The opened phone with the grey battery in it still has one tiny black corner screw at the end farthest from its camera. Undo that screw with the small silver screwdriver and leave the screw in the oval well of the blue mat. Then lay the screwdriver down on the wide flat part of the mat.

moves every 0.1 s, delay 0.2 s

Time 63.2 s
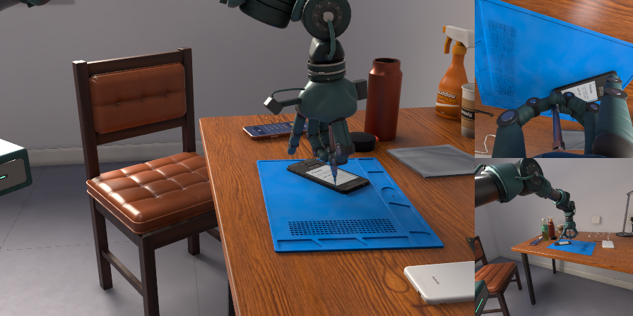C521 R539583458511599501465503594000t500489630i535589640m512500627r488511632l465578645

R498506499
R500505500
R500504500
R500503500
hold
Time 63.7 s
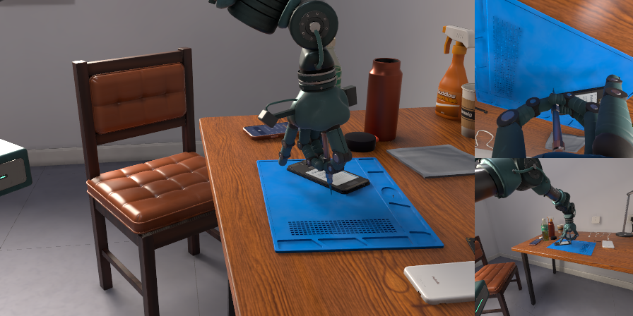C521 R537586456514599501457505590000t500489630i535589640m512500627r488511632l465578645

hold
hold
hold
hold
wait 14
Rt500512492r500482488
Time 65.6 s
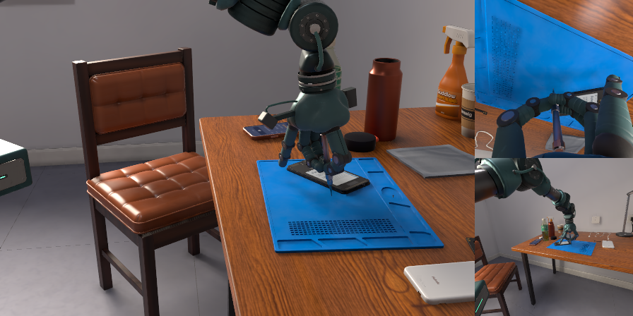C521 R537587456514599501457505590000t500489630i535589640m512500627r488511632l465578645

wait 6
Rt500506496m500498499r500490495
Rt500500501m500499500r500499500
Rt500499500m500501500r500501500
Rt500499500
Rt500499500m500502500r500501500
Rt500498500m500502500r500501500
Rt500494499i500501499m500506500r500505499l500502499
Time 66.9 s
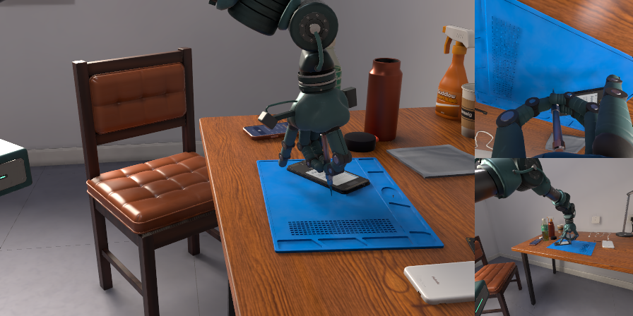C521 R537587456514599501457505590001t500488630i535589640m512501627r488513633l465578645

Ri500507495m500509502l500512494
Rt500497499i500509493m500509503r500501499l500514492
Rt500500499i500508494m500507503r500498499l500514492
Rl500513491
Ri500504497r500498499l500510492
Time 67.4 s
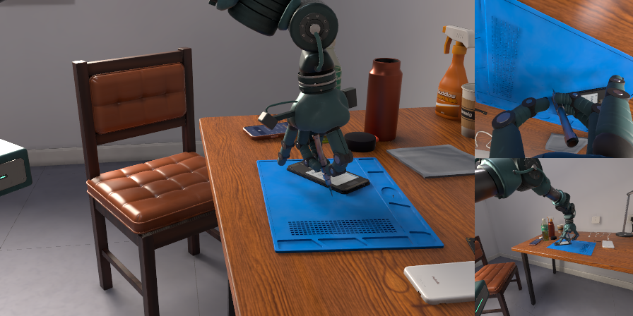C521 R537587456514599501457505590011t500483629i535593637m512510629r488517632l465588639

Rl500508494
Ri500509492l500505496
Ri500507494
Ri500504497m500501500r500499499
Ri500504496l500501499
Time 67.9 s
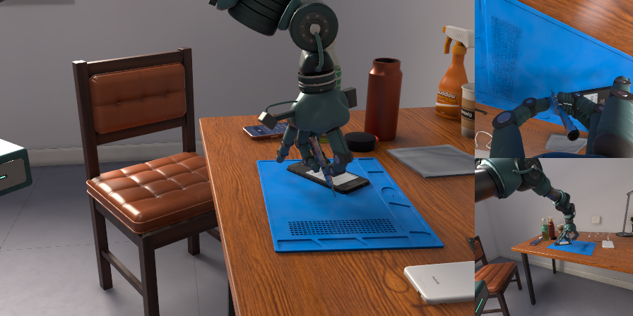C521 R537587456514599501457505590011t500484628i535598633m512512630r488514631l465602629

Rr500499500
Ri500502498
hold
hold
R502500500
R503499500
